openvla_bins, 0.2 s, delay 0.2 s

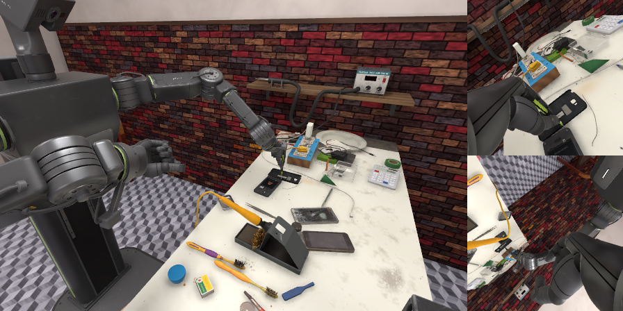R -102 18 471, 89 1 47, -46 -15 88, 16, tips 14 20 91, 14 59 92, 5 37 62, -8 34 56, -18 33 50. L 191 36 927, 19 88 43, -55 46 -70, 0, tips 17 -29 104, 14 -46 106, 5 -38 53, -8 -34 48, -17 -32 45. Camera 558, 0 -88 -48

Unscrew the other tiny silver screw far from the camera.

128 128 128 128 128 128 49 128 128 128 128 128 128 128 128 128 128 128 128 128 128 128 129 129 128 131 187 161 0 128 128 128 128 128 128 128 128 128 128 128 128 128 128 128
